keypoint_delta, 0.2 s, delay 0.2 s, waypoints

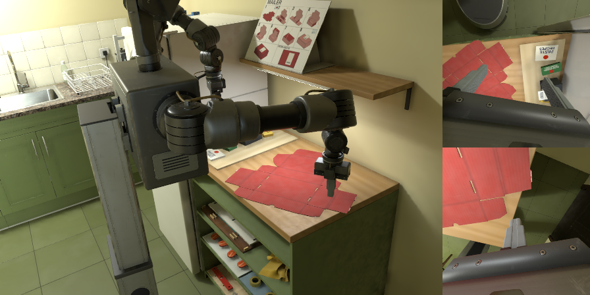R 319 738 1105, -1 100 0, 87 1 -49, 0. L -65 528 1500, 0 100 0, -21 0 98, 110. Base. Camera 843, -4 43 90, 100 8 0

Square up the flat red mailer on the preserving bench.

R531539497507501505501501496 L499500500 B500500500
